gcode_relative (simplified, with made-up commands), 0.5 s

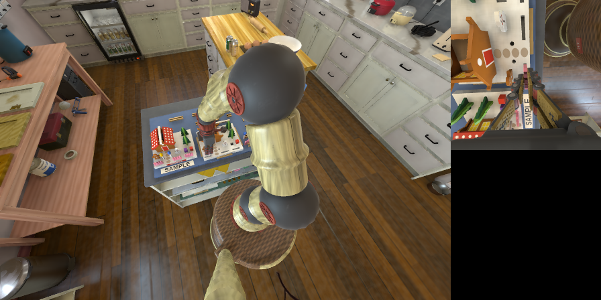R 415 -35 99, 1 7 -100, -94 35 2, 6. Base. Camera 28 150 836, 39 -31 -87, -62 -79 0

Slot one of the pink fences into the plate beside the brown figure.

G91 G1 X2.1 Y2.9 Z-14.1 A0.4 B0.2 C-0.4 S0.0
